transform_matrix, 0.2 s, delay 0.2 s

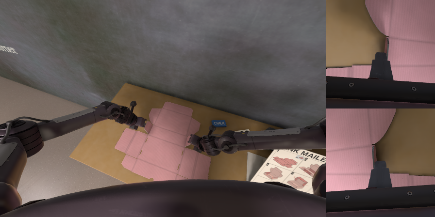R 395 -195 64, 43 13 -89, -39 -87 -32, 0. L 520 85 65, 19 -41 -89, -38 -87 31, 0. Base. Camera 128 -6 803, 57 -4 -82, -7 -100 0
right matrix: 0.815 -0.388 0.430 0.395 -0.482 -0.866 0.133 -0.195 0.321 -0.316 -0.893 0.064; gripper: 0.000
left matrix: 0.903 -0.385 0.192 0.520 -0.284 -0.869 -0.405 0.085 0.323 0.312 -0.894 0.065; gripper: 0.000
base: 0.000 0.000 0.000

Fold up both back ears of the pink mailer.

right matrix: 0.822 -0.394 0.411 0.408 -0.464 -0.882 0.083 -0.158 0.330 -0.259 -0.908 0.063
left matrix: 0.895 -0.391 0.214 0.501 -0.301 -0.884 -0.359 0.050 0.329 0.257 -0.909 0.063
